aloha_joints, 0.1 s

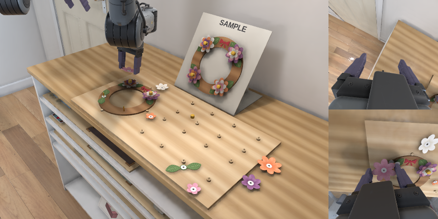R joints 0 -2 -21 83 -56 -86 81, 322 -33 76, -10 7 -99, -7 -100 -6, 66. L joints 5 2 30 99 -53 -75 25, 508 380 222, 45 0 -89, 0 -100 0, 94. Torso joints 786. Base. Camera -539 -684 612, 72 40 -57, 49 -87 0
[0.096, 0.027, 0.520, 1.728, -0.925, -1.313, 0.428, 1.00, -0.004, -0.037, -0.359, 1.445, -0.983, -1.496, 1.408, 0.70, 0.786, 0.000, 0.000, 0.000]

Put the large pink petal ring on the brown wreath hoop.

[0.094, 0.029, 0.516, 1.729, -0.921, -1.311, 0.428, 1.00, -0.088, 0.088, -0.543, 1.595, -0.913, -1.443, 1.471, 0.67, 0.786, 0.000, 0.000, 0.000]
